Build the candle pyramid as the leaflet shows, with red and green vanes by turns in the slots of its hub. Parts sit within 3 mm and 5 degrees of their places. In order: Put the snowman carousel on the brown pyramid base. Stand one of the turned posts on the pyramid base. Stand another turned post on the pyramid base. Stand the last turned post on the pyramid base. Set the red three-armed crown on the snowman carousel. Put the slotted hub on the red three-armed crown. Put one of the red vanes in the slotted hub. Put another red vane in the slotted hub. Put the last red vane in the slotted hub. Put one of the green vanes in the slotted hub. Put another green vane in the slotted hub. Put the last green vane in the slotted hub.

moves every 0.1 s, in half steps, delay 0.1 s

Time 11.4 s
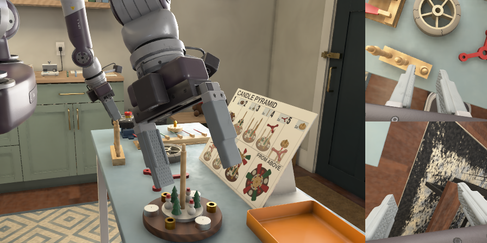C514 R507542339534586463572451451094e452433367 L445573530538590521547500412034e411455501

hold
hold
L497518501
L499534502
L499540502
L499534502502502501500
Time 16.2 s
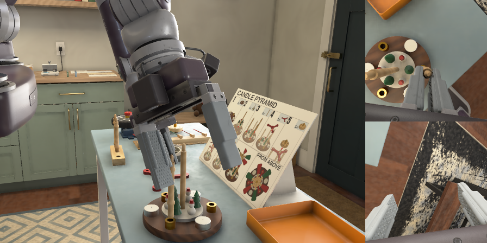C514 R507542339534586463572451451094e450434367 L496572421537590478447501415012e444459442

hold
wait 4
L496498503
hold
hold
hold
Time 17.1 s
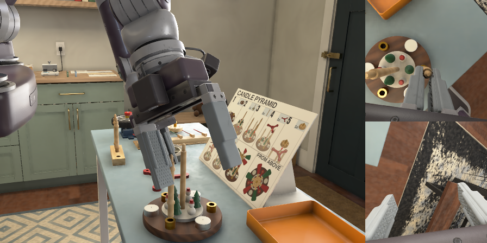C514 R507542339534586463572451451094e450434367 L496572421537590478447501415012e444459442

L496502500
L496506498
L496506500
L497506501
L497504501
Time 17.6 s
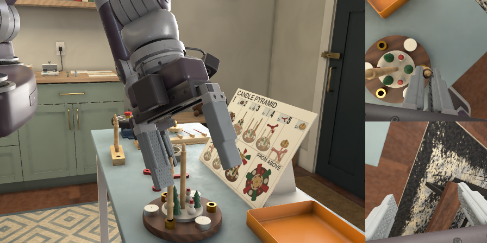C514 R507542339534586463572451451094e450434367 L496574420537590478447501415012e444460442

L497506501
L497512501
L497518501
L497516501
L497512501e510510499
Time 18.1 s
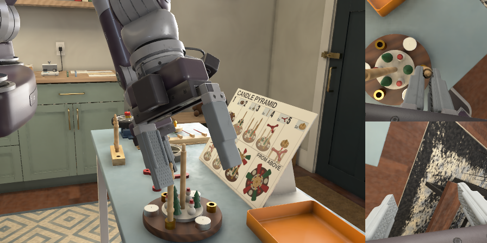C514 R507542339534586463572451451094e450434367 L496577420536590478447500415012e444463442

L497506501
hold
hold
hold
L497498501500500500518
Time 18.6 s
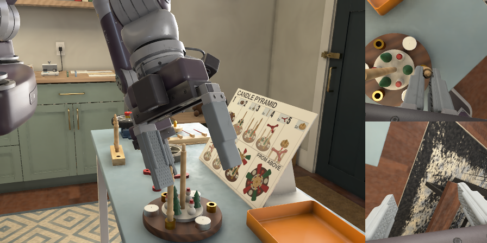C514 R507542339534586463572451451094e450434367 L496579420537590478447501415012e445465442

hold
hold
hold
hold
hold
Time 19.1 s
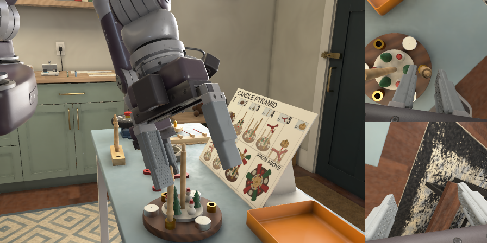C514 R507542339534586463572451451094e450434367 L496579420537590478447501415030e445465442

hold
hold
L497476501
L496454503
L493438512500498500500
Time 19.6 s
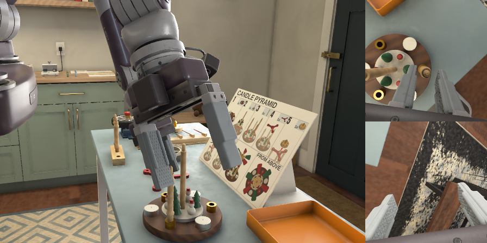C514 R507542339534586463572451451094e450434367 L496576420537590478447501415030e445463442

L487434527501494503504
L473442561500484504500
L457460595502476505500
L447474612502472505500
L443482617502470505500
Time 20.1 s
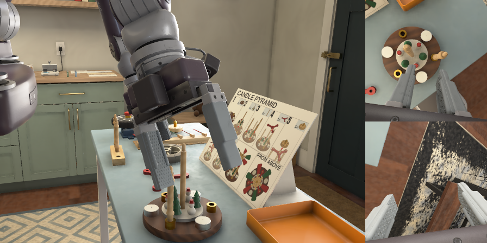C514 R507542339533587463572451451094e450434367 L490562436537591483459500409034e439448449

L444488618502468505500
L445494616503468504500
L445498616503468504500
L445498616503468504500
L444500618504466502500
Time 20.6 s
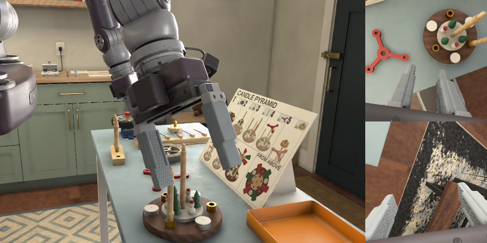C514 R507542339534587463572451451094e451434367 L475560467537593494486499401034e428443465

L446502619504466502500
L446504619504468502500
L446506619504468500500
L447508617504468500500
L445510616503468499500e474514559
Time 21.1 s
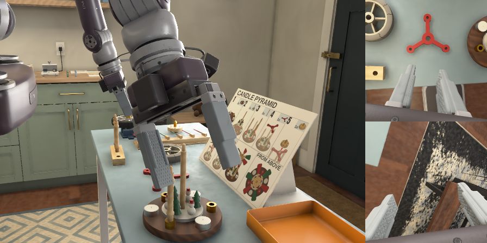C514 R507542339534586463572451451094e450434367 L461561499537593506516500401034e419443480

L445512616504468497500e475516562
L447516617505466496500
L450520616505468496500
L451522610504470497500
L459524591504476497500
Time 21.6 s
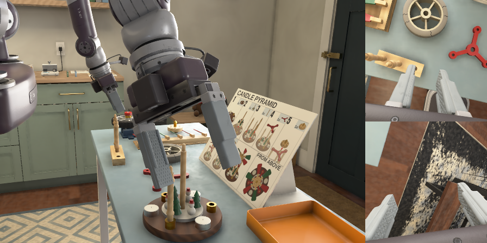C514 R507542339534586463572451451094e451434367 L448566529537591518543500410034e413448498

L469526569504482497500
L479524543504488497500
L487518523503492499500
L492510510
L496502503
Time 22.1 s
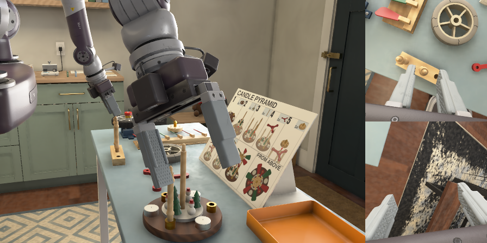C514 R507542339534586463572451451094e451434367 L442572543536590523554500416034e409456507

hold
hold
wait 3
L499498497
hold
hold
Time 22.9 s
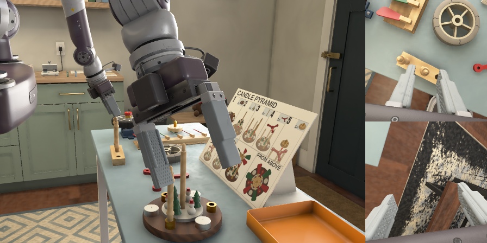C514 R507542339534586463572451451094e451434367 L442573543536590524554500416034e409456507

hold
L500516500
L499534497
L499538497
L498534499
L498526499
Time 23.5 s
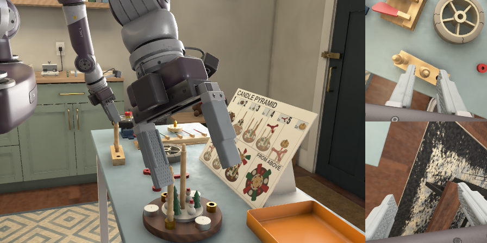C514 R507542339534586463572451451094e451434367 L442580543536590523554500416034e410462508

L498516499
L498506499
hold
hold
L498498499501500498466
hold
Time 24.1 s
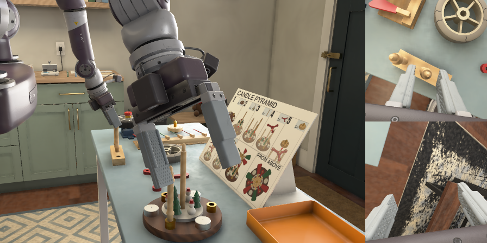C514 R507542339534586463572451451094e451434367 L442583543536590524554500416034e410466509

hold
hold
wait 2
L499480497
L499458497
L503444495500502500500
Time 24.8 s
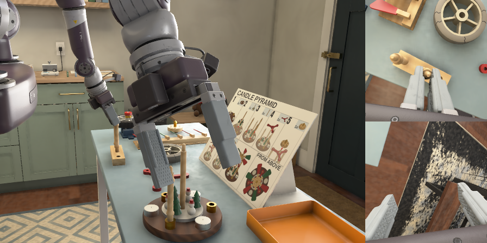C514 R507542339534586462572451451094e451434367 L442580543537590524554500416012e410465509

L511440483500506500500
L534438455499516497500
L558438427497528496500
L573442408496534495500
L577448401496538495500
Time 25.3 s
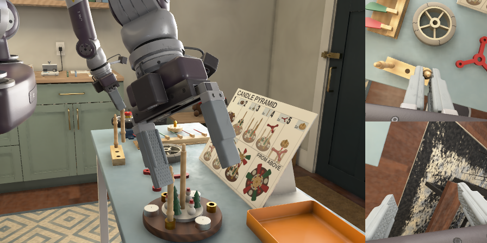C514 R507542339534586462572451451094e451434367 L451564532541589519542500409012e411450501

L578454397496542495500
L578456397496544495500
L578460395496544495500
L580464396496544495500
L579470393496544495500
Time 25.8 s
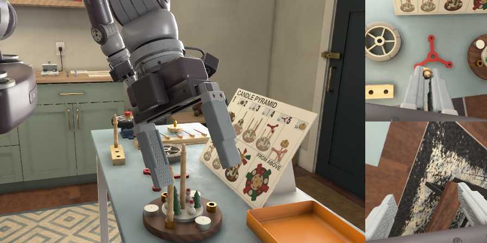C514 R507542339534586462572451451094e451434367 L473552504547588500505498400012e420440488

L579472393497544496500
L579476395500542496500
L579482395500542496500
L579488393500540496500
L579494393502538496500
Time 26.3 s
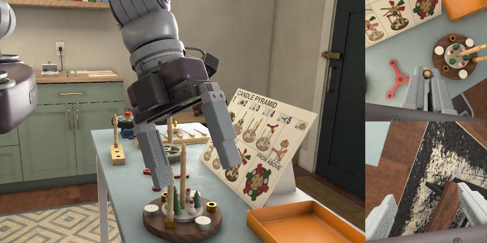C514 R507542339534586463572451451094e451434367 L495547476545587482466498406012e432437476

L578504395502536496500
L577518398504534497500
L574538404504530497500
L566556413504526500500
L550570434504520502500
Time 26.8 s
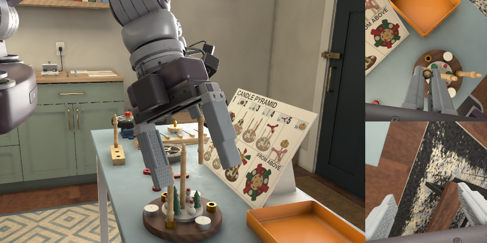C514 R507542339534586463572451451094e450434367 L515553449538588473440502420012e447447464

L533576457502512501500
L515562476502506501500
L503544490
L499530497499502502500
L498524499
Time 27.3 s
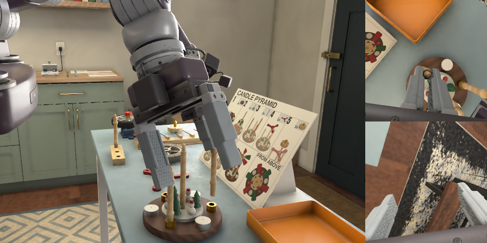C514 R507542339534586463572451451094e450434367 L522569440534590472433502426012e457464458

L499514502
L497504501
hold
hold
hold
hold
